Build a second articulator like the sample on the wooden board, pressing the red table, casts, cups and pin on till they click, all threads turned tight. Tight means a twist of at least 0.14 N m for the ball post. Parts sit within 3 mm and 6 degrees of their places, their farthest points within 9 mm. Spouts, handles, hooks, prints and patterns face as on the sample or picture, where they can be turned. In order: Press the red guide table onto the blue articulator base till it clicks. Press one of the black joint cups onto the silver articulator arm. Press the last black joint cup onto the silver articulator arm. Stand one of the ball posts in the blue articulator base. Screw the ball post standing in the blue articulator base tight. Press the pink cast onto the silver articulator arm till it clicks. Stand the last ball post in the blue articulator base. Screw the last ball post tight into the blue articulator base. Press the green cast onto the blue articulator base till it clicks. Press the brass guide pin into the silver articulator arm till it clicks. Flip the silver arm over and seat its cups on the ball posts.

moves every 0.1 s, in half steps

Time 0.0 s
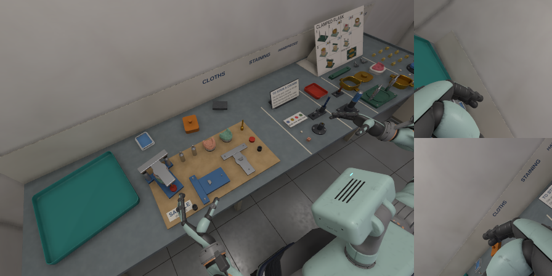C553 R606629351405483472469518593081t513490603i518589604m503590605e711679334 L488628291516483597596481481081t513510603i518411604m503411605e477682198

R502498498 L502498498
R502494498 L502494498
R503486496e500490500 L503486496e502490498
R503478494e500482498 L503476494e501482496
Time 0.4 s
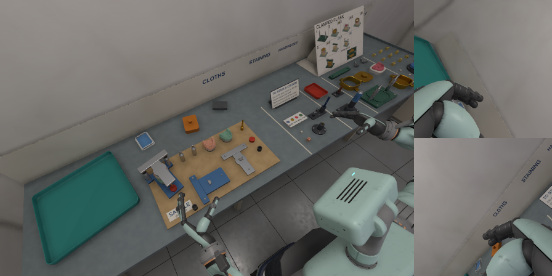C553 R606628351405483472469518593081t513490603i518589604m503590605e711679335 L488627291516483597596481481081t513510603i518411604m503411605e477681198

R503470494502500502500e503472494 L503470492502500502500e507472491
R503466496e503464494 L503466494e507464489
R503458496e503456494 L502458498e507454491
R503452496e503448492 L502452498e507448489
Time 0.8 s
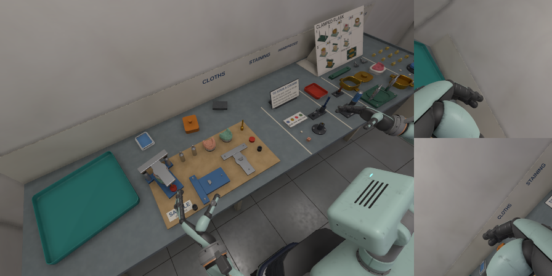C553 R607619350406482472469517594081t513490603i518589604m503590605e712671333 L488618290516482597596482480081t513510603i518411604m503411605e479673196

R502452498e505446491 L501452496e509448489
R502456498e505446489 L501458496e508450487
R502460498e506448487 L502460498e508452485
R500464500e506450487 L502462498e508454487
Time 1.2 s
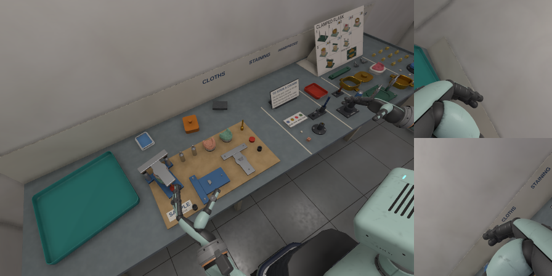C553 R607611350406482472469517594081t513490603i518589604m503590605e713660331 L489609290516482597596482480081t513510603i518411604m503411605e481661193

R500466500e507454489 L500466498e506458487
R502468498e507458491 L500468498e505458489
R502462498e506450487 L502462498e507454489
R502464498e507452489 L502462498e507456489
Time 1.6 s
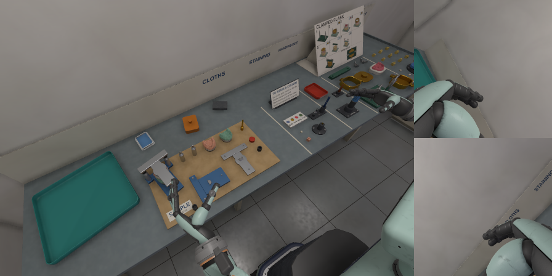C553 R607602350406482472469517594081t513490603i518589604m503590605e715649328 L489601290516482597596482480081t513510603i518411604m503411605e482652190

R502462498e505450489 L502462498e507452489
R502460498e505448489 L502460498e507450489
R502458498e505446489 L500458498e507450489
R500458498e506442487 L500458498e508448487
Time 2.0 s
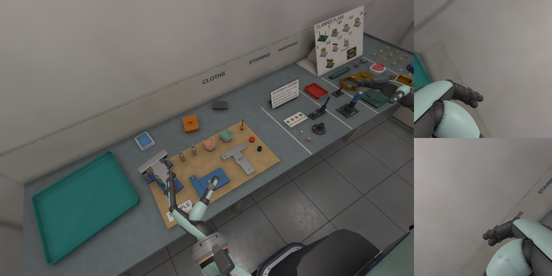C553 R607594350406482472469517594081t513490603i518589604m503590605e716638326 L489593290516482597596482480081t513510603i518411604m503411605e484641188

R500466500e505450489 L500466498e507454489
R502464500e503454492 L500464498e505456491
R502460500e505450489 L502460500e505452491
R502464498e503452492 L502464500e505456493
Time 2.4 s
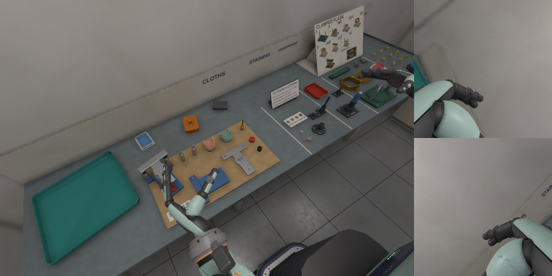C553 R607586350406482472469517593081t513490603i518589604m503590605e717627323 L488585290516482597596482480081t513510603i518411604m503411605e485630186

R502462498e503450492 L502462498e505454493
R502456498e505442489 L502456498e507446491
R500454498e503438490 L500454498e507444491
R500460500e503448492 L500462498e505454493
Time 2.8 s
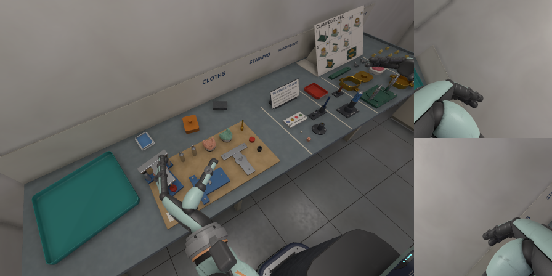C553 R606577350406482472469517593081t513490603i518589604m503590605e718615321 L488575290516482597596482480081t513510603i518411604m503411605e487619184

R500466502e503454494 L500466500e503458496
R500462500e503450492 L500460500e505454493
R502464498e503454492 L502464498e503458494
R504464498e503454494 L502464498e503460496
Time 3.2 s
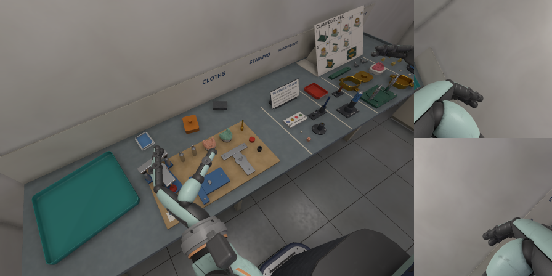C553 R606569350406482472469517593081t513490603i518589604m503590605e718605320 L488568291516482597596482480081t513510603i518411604m503411605e487610183

R502456500e501446494 L500458498e503450496
R500452500e501442494 L500454498e503446496
R500456500e501446494 L500456498e504450498
R502460500e501454496 L500460500498500498500e502456498
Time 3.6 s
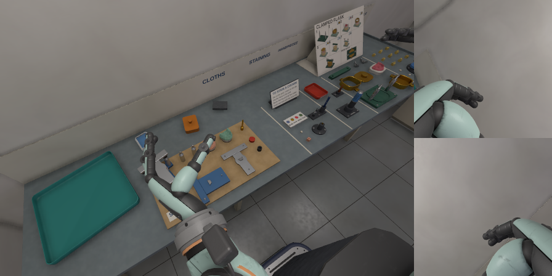C553 R606560351406482472469517594081t513490603i518589604m503590605e719593318 L488559291516482597596482481081t513510603i518411604m503411605e488599182

R502458500e500454498 L500458500e502456500
R500454500500500498500e500454498 L502454500e500454498
R502460498e498460500 L502458498e502460500
R502466498e500468500 L500466498e500466500
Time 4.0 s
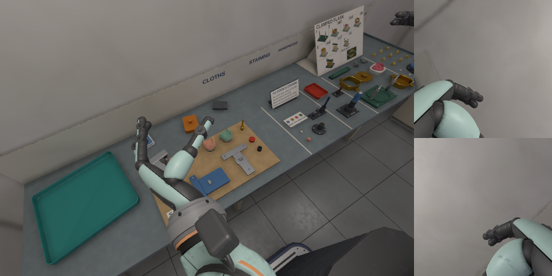C553 R606552351406483472469518593081t513490603i518589604m503590605e719583318 L488550291516483597596481481081t513510603i518411604m503411605e489589182

R500470498e500470500 L500472498e498470498
R500478500e500480502 L502480500e500480500
R502488500e500492502 L502488500e500492502
R502494498498500500500e500504502
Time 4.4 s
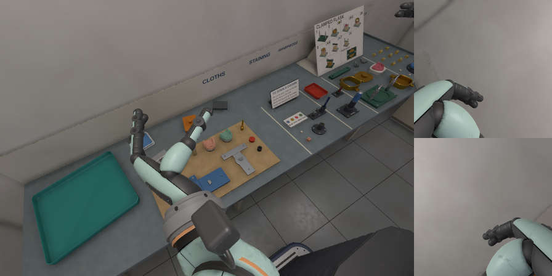C553 R606548351406483472469518593081t513490603i518589604m503590605e719579318 L488547291516483597596481481081t513510603i518411604m503411605e489585182

Re498502502
hold
R502494498
hold
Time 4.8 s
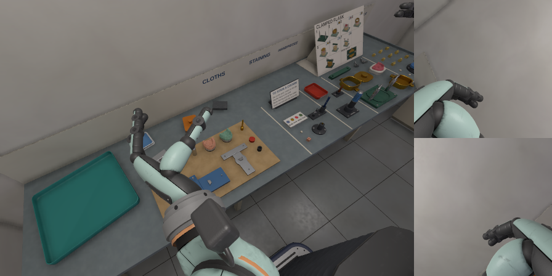C553 R606548352406483472469519593081t513490603i518589604m503590605e718579319 L488547292516483597596481481081t513510603i518411604m503411605e489585182

B501501500
B508504500
B519510500
B530516500
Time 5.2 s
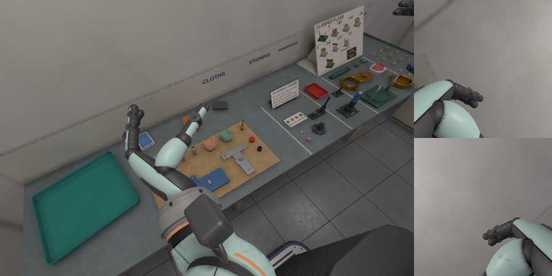C553 R605548352406482472469518593081t513490603i518589604m503590605e715579321 L487546292516482597596482481081t513510603i518411604m503411605e485585184

B540521500
B547525500
B552528500
B554529500
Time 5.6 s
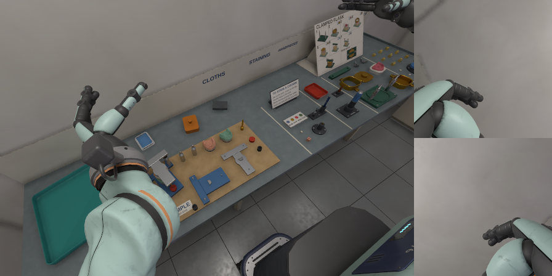C553 R579548368406483472469519593081t513490603i518589604m503590605e695579333 L461547308516483597596481481081t513510603i518411604m503411605e465585196

B553529500
B550527499
B544523499
B536519500
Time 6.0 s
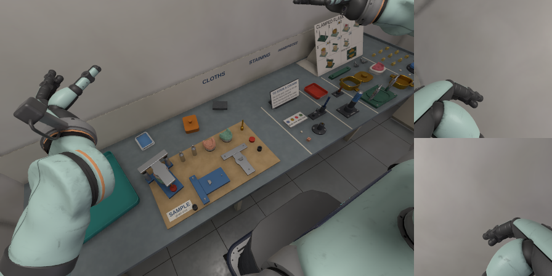C553 R558548380405483472469519593081t513490603i518589604m503590605e674579345 L440547320516483597596481481081t513510603i518411604m503411605e444585209

B526514500
B514507500
hold
hold
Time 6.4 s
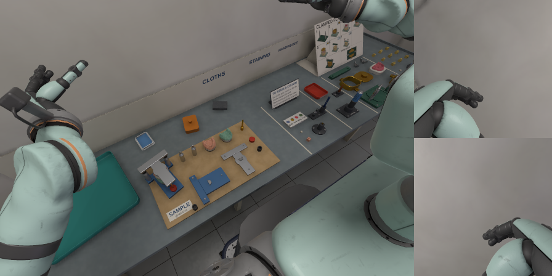C553 R553548383405483472469519593081t513490603i518589604m503590605e667579349 L435547323516483597596481481081t513510603i518411604m503411605e437585213

hold
hold
hold
hold
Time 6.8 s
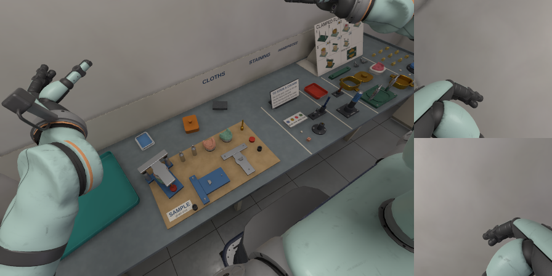C553 R555548382406482472469518593081t513490603i518589604m503590605e667579350 L437547322516483597596481481081t513510603i518411604m503411605e437585213

hold
hold
hold
hold
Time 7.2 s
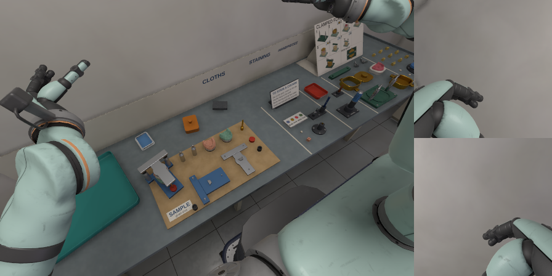C553 R554548383406483472469519593081t513490603i518589604m503590605e667579350 L436547323516483597596481481081t513510603i518411604m503411605e437585213

hold
Ri498500500m500490501
Ri497500500m500463490
Ri496500500m501450470 L498498500
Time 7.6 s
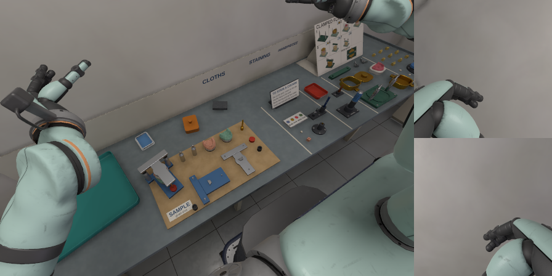C553 R554548383406483472469519593076t513490603i516589604m503567603e667579350 L436547323516483597596481481081t513510603i518411604m503411605e437585213

Rm502460461
Ri498500500m502480469
hold
Rm500498494
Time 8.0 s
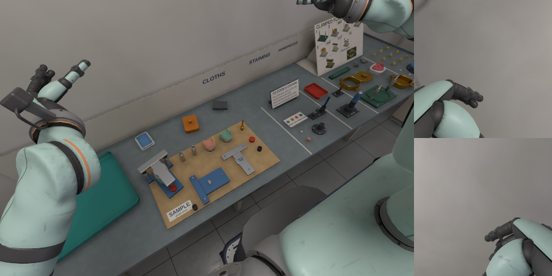C553 R554548383406483472469519593061t513490603i513589604m505537567e667579350 L436547323516483597596481481081t513510603i518411604m503411605e437585214

Rm500500495
Rt500505501i499496501
R500498500496500502500t500510501i499490501
R502500502493498505500t500512501i500489501
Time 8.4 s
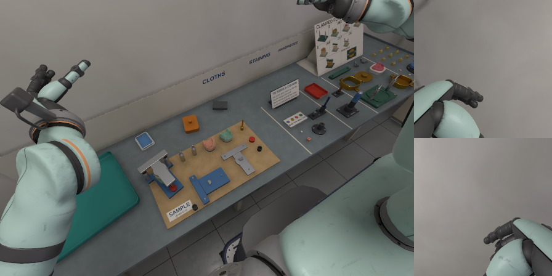C553 R554548383406481472469520593051t513496604i512582605m505537562e667580350 L436547323516483597596481481081t513510603i518411604m503411605e437585214

R502500504489498507500t500513500i500488500
R502500504489498507500t500512500i500488500
R502498502491498505500t500512500i500487500
R502498500494500503500t500506500i500494500
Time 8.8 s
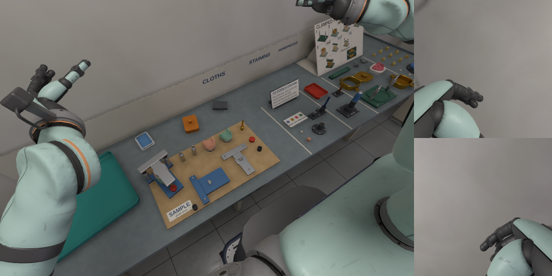C553 R554549384407475473467525591032t513508604i513569605m505537562e666582351 L436547323516483597596481481081t513510603i518411604m503411605e437585214

Rt501522497i502480497m500500498
Rt500502500i500497500m500500501
Rt500501500m500500501
Rm500500501
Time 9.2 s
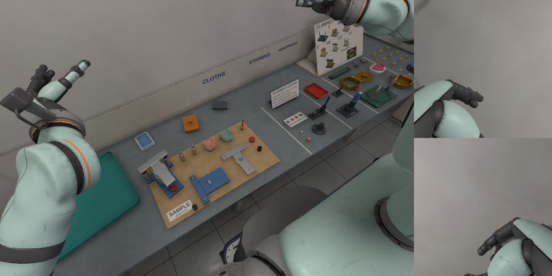C553 R554549384407474473467526591020t513516604i513562605m505537563e666582351 L436547323516483597596481481081t513510603i518411604m503411605e437585214

hold
hold
R503494496
hold
hold
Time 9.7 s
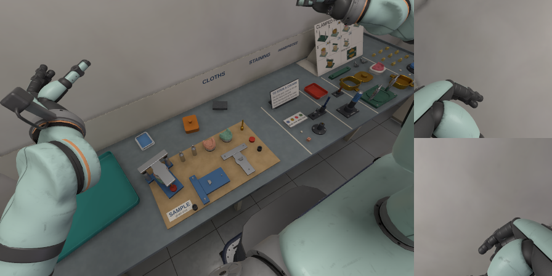C553 R555548384407475473467526591022t513515604i513563605m505537562e666582350 L436547323516483597596481481081t513510603i518411604m503411605e437585214

R502496498
hold
hold
R502498500496498502500
R502506504485498506500
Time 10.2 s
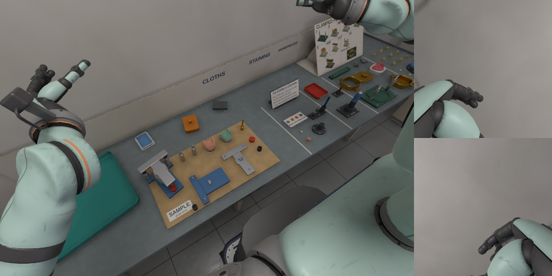C553 R555549384408472473466528590022t513515604i513563605m505537562e666583351 L436547323516483597596481481081t513510603i518411604m503411605e437585214

R504518514467496514500e499522504
R505530524449492524500e499540506
R508546535429490531500e497556506
R511562543412490539500e493570505
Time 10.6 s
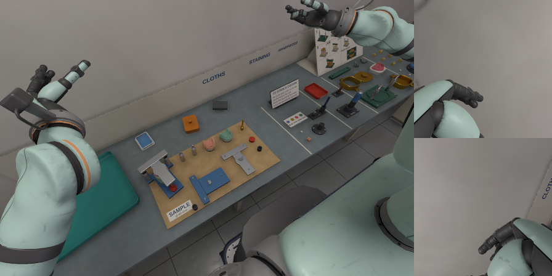C553 R556557391417446487452557567022t513515604i513563605m505537562e666591352 L436547323516483597596481481081t513510603i518411604m503411605e437585214

R514580551395488547500e492578499
R519600556380488555500e495588489
R523622556367490565500e491598479
R526642551358490572500e490604467
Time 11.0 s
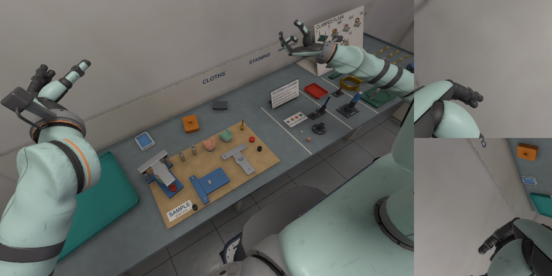C553 R561581406446430546420560498022t513515604i513563605m505537562e664612350 L436547323516483597596481481081t513510603i518411604m503411605e437585214

R527658543353490581500e486604455
R524668533350494589500
R519670522352498595500e477586446
R509668511355502598500e472576449
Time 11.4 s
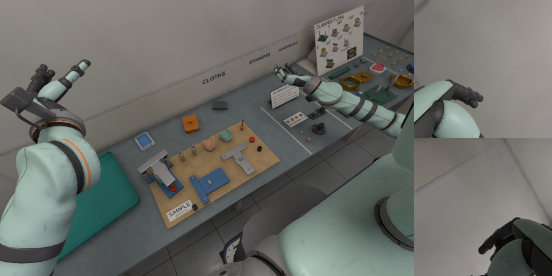C553 R566616414472482594406483469022t513515604i513563605m505537562e660634338 L436547323516483597596481481081t513510603i518411604m503411605e437585214

R498662498360506604500e466568454
R488654487370512603500e463558460
R479644476377518600500e461550464
R472636467385524595500e460544469
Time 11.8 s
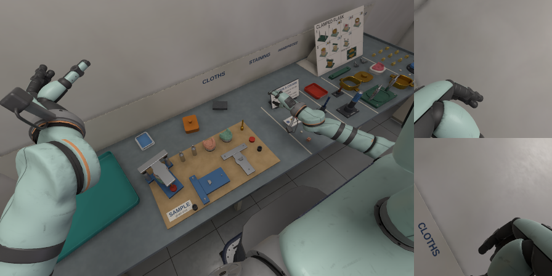C553 R563653411463554576451419533022t513515604i513563605m505537562e651649328 L436547323516483597596481481081t513510603i518411604m503411605e437585214

R469624459396528587500e458538471
R468610454407530578500e460532473
R468598450417530567500e465528476
R470584451428530555500e467524480
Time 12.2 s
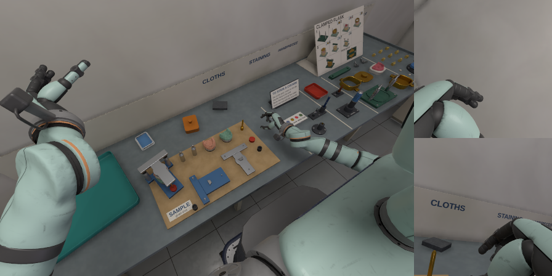C553 R554682399435567537512461591022t513515604i513563605m505537562e642656321 L436547323516483597596481481081t513510603i518411604m503411605e437585214

R474568455441526546500e472518481
R479550460454522534500e478512485
R484536470466518522500e485508490
R492520481479510513500e491506495
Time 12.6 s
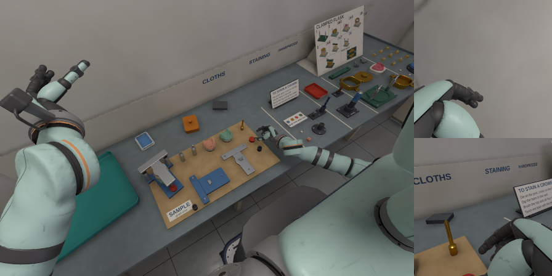C553 R549693391425560527532497595022t513515604i513563605m505537562e637660318 L436547323516483597596481481081t513510603i518411604m503411605e437585214

R497506490491504505500e498502498
hold
hold
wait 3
R502496502
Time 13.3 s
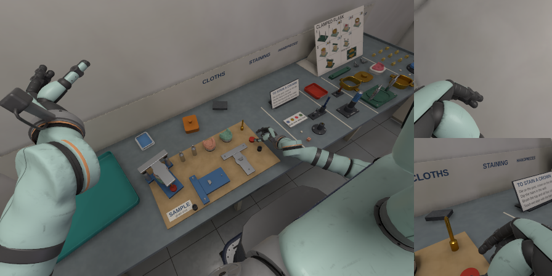C553 R548694390425560526533500594022t513515604i513563605m505537562e636660318 L436547323516483597596481481081t513510603i518411604m503411605e437585214

hold
hold
R502508500
R500518500
